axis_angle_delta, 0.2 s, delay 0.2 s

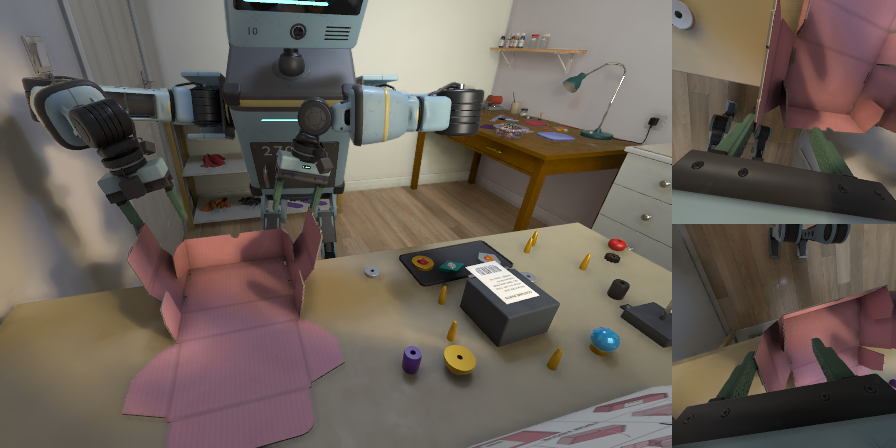R 461 -277 143, -4 23 -97, -16 96 24, 75. L 414 -3 143, 4 -25 -97, 17 -95 25, 75. Base. Camera 1083 19 476, -86 10 -49, 10 99 2

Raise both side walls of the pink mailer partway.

right position: -1.0 6.1 1.3; rotation: -0.93 -0.38 0.00 1.9; gripper: 7.5
left position: 1.0 -6.0 1.2; rotation: 0.97 0.22 0.02 1.9; gripper: 7.5
base: 0.0 0.0 0.0
